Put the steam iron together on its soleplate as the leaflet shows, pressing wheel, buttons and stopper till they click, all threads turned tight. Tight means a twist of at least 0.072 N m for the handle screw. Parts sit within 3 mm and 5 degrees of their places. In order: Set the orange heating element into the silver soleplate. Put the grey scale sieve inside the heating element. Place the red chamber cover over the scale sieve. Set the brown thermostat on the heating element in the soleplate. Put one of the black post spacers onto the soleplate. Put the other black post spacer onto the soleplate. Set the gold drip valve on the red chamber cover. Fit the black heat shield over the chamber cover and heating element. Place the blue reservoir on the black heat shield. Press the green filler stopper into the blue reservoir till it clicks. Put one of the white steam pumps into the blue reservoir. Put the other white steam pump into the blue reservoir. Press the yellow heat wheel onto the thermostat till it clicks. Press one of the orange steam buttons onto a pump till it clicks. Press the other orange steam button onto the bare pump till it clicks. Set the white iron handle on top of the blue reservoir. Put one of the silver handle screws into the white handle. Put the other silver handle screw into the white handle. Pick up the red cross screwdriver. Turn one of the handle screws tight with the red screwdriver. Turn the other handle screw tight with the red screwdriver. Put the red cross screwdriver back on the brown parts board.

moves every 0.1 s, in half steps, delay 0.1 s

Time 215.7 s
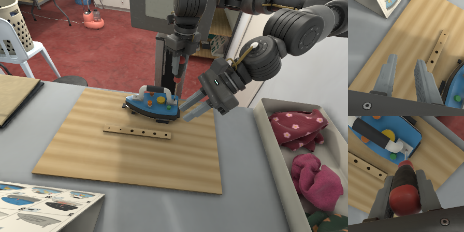C548 R513588381500600500569500572029e454503392 L514584327431571483476500597026e615526371

R502498502500368500500
R500500500500366500500
R500498500500364500500e511470518
R500500502500364500500
R502498504498364498500
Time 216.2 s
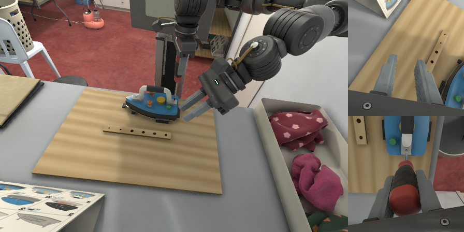C548 R513588382500600500482500598029e456498394 L514584327431571483476500597026e615526371

R500500504500364498500
R498498502500366500500e511470520
R498498500500366500500
R498498502498362500500
R500500502498364498500e513472521
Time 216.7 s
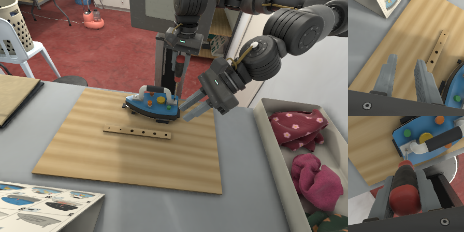C548 R513588382500600500401500517029e458491399 L514584327431571483476500597026e615526371

R498500502500364500500
R498498500500364500500
R498498500500364500500
R498500500500364498500
R498500500500364500500e508488512
